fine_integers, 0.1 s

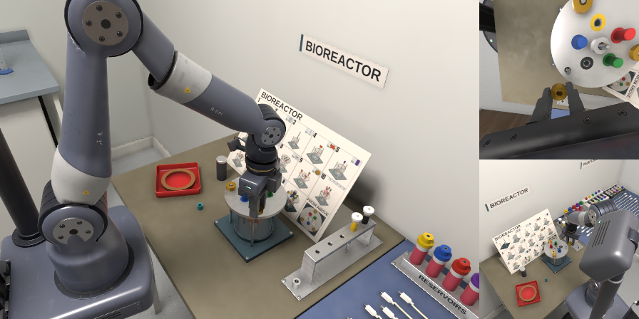R 430 -45 185, -1 0 -100, 81 58 -1, 26. Base. Camera 132 -557 772, 35 72 -60, 91 -42 2
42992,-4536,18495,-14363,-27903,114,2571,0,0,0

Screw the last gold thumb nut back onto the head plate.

43630,-2161,18355,-7701,-30353,-11,27,2,3,0
